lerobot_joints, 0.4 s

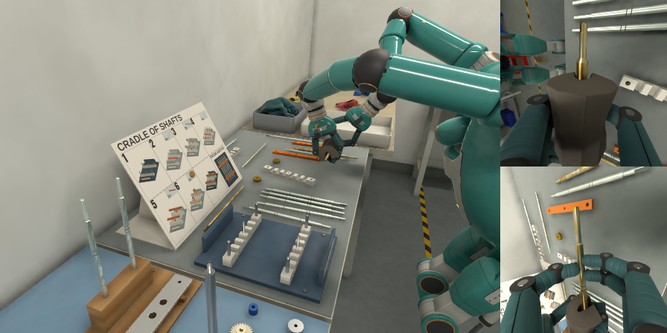R joints 133 51 -122 130 49 -60 -56, 487 -103 127, 61 2 -79, -79 1 -61, 2, tips 0 -13 129, 12 6 130, -12 7 130. L joints 120 28 -110 66 -43 81 48, 475 11 104, -40 0 -92, 92 0 -40, 0, tips 0 4 139, 12 -6 141, -12 -5 141. Torso joints 437. Base. Camera 357 1034 554, 34 -84 -43, -93 -38 1
{"right_j1.pos": 132.7, "right_j2.pos": 50.7, "right_j3.pos": -122.0, "right_j4.pos": 130.4, "right_j5.pos": 48.6, "right_j6.pos": -59.9, "right_j7.pos": -55.7, "right_grip.pos": 2, "right_thumb_x.pos": 0.0, "right_thumb_y.pos": -13.0, "right_thumb_z.pos": 128.6, "right_index_x.pos": 11.5, "right_index_y.pos": 6.2, "right_index_z.pos": 130.1, "right_middle_x.pos": -11.5, "right_middle_y.pos": 6.6, "right_middle_z.pos": 130.3, "left_j1.pos": 119.9, "left_j2.pos": 27.8, "left_j3.pos": -109.7, "left_j4.pos": 65.5, "left_j5.pos": -43.2, "left_j6.pos": 81.0, "left_j7.pos": 48.0, "left_grip.pos": 0, "left_thumb_x.pos": 0.0, "left_thumb_y.pos": 4.1, "left_thumb_z.pos": 138.5, "left_index_x.pos": 11.5, "left_index_y.pos": -6.0, "left_index_z.pos": 141.5, "left_middle_x.pos": -11.5, "left_middle_y.pos": -5.3, "left_middle_z.pos": 141.5, "t1.pos": 437.4, "forward.pos": 0.0, "left.pos": 0.0, "turn_left.pos": 0.0}

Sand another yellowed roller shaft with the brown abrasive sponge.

{"right_j1.pos": 132.7, "right_j2.pos": 50.7, "right_j3.pos": -122.0, "right_j4.pos": 130.4, "right_j5.pos": 48.6, "right_j6.pos": -59.9, "right_j7.pos": -55.6, "right_grip.pos": 0, "right_thumb_x.pos": 0.0, "right_thumb_y.pos": 3.6, "right_thumb_z.pos": 117.0, "right_index_x.pos": 11.5, "right_index_y.pos": -8.6, "right_index_z.pos": 120.6, "right_middle_x.pos": -11.5, "right_middle_y.pos": -10.2, "right_middle_z.pos": 118.3, "left_j1.pos": 119.9, "left_j2.pos": 27.8, "left_j3.pos": -109.8, "left_j4.pos": 65.9, "left_j5.pos": -43.2, "left_j6.pos": 80.6, "left_j7.pos": 48.2, "left_grip.pos": 0, "left_thumb_x.pos": 0.0, "left_thumb_y.pos": 9.4, "left_thumb_z.pos": 143.6, "left_index_x.pos": 11.5, "left_index_y.pos": -9.0, "left_index_z.pos": 145.2, "left_middle_x.pos": -11.5, "left_middle_y.pos": -8.4, "left_middle_z.pos": 145.1, "t1.pos": 437.4, "forward.pos": 0.2, "left.pos": -0.2, "turn_left.pos": 0.0}
